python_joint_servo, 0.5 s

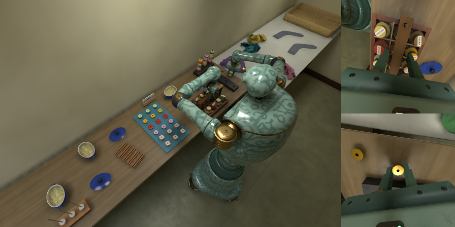R joints 71 74 -77 89 110 -93 -68, 450 -494 890, 0 -1 -100, -94 -35 0, 26. L joints 93 3 -83 100 129 -121 49, 375 -57 1014, 0 1 -100, 100 0 0, 44. Torso joints 327. Base. Camera -40 714 1958, 41 -41 -82, -68 -73 2
right.servo_j([1.244, 1.299, -1.343, 1.556, 1.924, -1.618, -1.189])
right.gripper.move(0.026)
left.servo_j([1.623, 0.053, -1.444, 1.748, 2.249, -2.120, 0.850])
left.gripper.move(0.044)
torso.move(0.327)
base.move(0.000, 0.000, 0.000)

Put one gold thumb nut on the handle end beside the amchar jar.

right.servo_j([1.450, 1.338, -1.270, 1.696, 2.174, -2.003, -1.005])
right.gripper.move(0.000)
left.servo_j([1.664, 0.373, -1.402, 2.013, 2.361, -2.154, 0.824])
